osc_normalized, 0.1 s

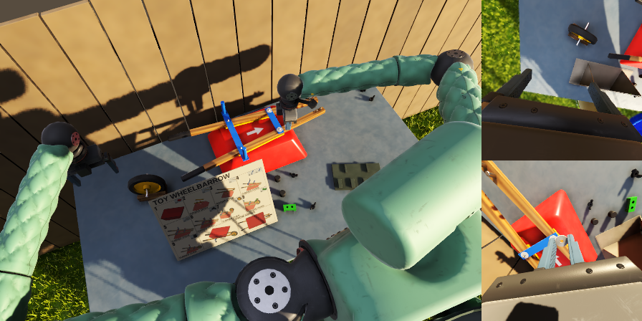R 689 -83 222, 0 0 -100, -95 30 0, 23. L 628 602 403, 0 0 -100, 0 -100 0, 110. Base. Camera -5 283 1303, 49 -11 -87, -35 -93 -8

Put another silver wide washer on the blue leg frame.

[0.029, 0.123, 0.000, -0.001, 0.005, -0.198, 0.99, 0.000, 0.000, 0.000, 0.000, 0.000, 0.000, -1.00, 0.000, 0.000, 0.000]
